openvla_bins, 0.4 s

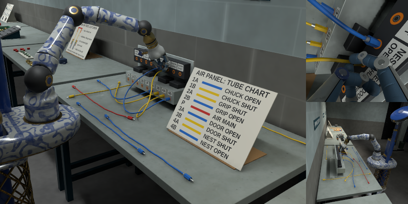R 59 -173 1615, 40 70 58, 71 -65 29, 23, tips 0 28 101, 9 -12 139, -9 -12 138. Base. Camera 609, 2 -93 -36

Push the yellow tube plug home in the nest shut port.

121 131 123 128 128 128 22 128 128 128 128 128 128 128 128 128 128 128 128
